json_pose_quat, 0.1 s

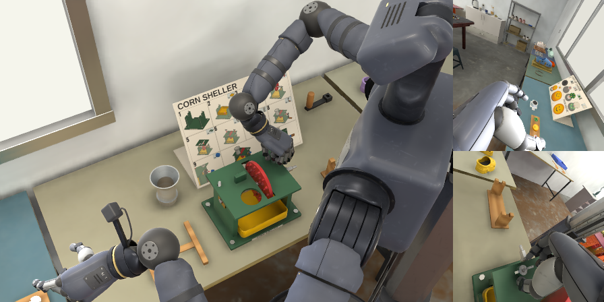R 320 -189 967, 0 0 -100, -99 -17 0, 22, tips 14 21 124, 15 72 125, 6 43 74, -10 40 66, -22 39 60. L 537 439 1220, 83 -15 -53, -18 -98 0, 51, tips 15 -2 125, 15 -93 125, 6 -44 74, -10 -40 66, -22 -39 60. Base. Camera 65 708 2071, 27 -59 -76, -90 -43 1
{"right": {"position": [0.320, -0.189, 0.967], "rotation": [0.000, 0.765, -0.644, -0.001], "gripper": 0.022, "thumb": [0.014, 0.021, 0.124], "index": [0.015, 0.072, 0.125], "middle": [0.006, 0.043, 0.074], "ring": [-0.010, 0.040, 0.066], "little": [-0.022, 0.039, 0.060]}, "left": {"position": [0.537, 0.439, 1.220], "rotation": [0.044, 0.872, -0.078, 0.481], "gripper": 0.051, "thumb": [0.015, -0.002, 0.125], "index": [0.015, -0.093, 0.125], "middle": [0.006, -0.044, 0.074], "ring": [-0.010, -0.040, 0.066], "little": [-0.022, -0.039, 0.060]}, "base": [0.000, 0.000, 0.000]}

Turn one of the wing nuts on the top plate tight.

{"right": {"position": [0.318, -0.193, 0.967], "gripper": 0.021, "thumb": [0.015, 0.021, 0.124], "middle": [0.006, 0.044, 0.074], "little": [-0.021, 0.039, 0.059]}, "left": {"gripper": 0.052, "index": [0.015, -0.092, 0.125], "middle": [0.006, -0.044, 0.075], "little": [-0.021, -0.039, 0.060]}}
